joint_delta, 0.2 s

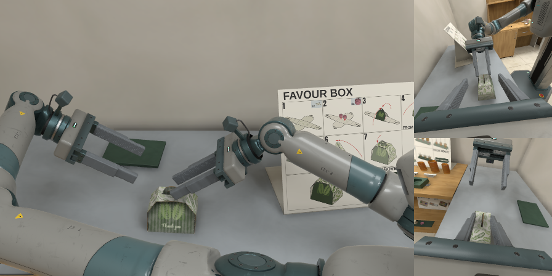R joints 70 -19 -68 66 -99 55 -26, 525 450 107, -12 81 -57, 99 14 0, 43. L joints 65 82 -61 71 -32 95 -91, 511 545 168, 13 -87 -47, -99 -14 0, 90. Torso joints 611. Camera -381 216 862, 82 15 -55, 19 -98 2

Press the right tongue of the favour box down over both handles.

R520533513550509523530512 L512497507486495520510500
